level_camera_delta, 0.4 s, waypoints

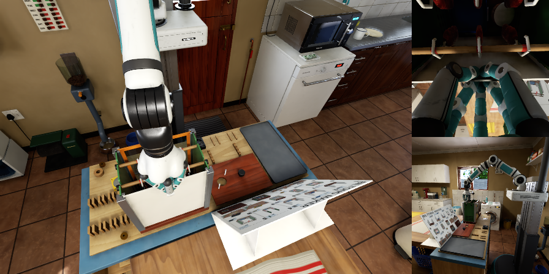R -78 473 234, 3 100 -7, 82 -6 -57, 7, tips 0 -15 146, 12 -7 146, 5 6 149, -6 10 148, -6 -1 150. Base. Camera 757, 3 76 65, 100 -4 0

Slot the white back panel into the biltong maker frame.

R501495496500500500503t500498500i503500500m502502499r499501499l497498497 B500500500
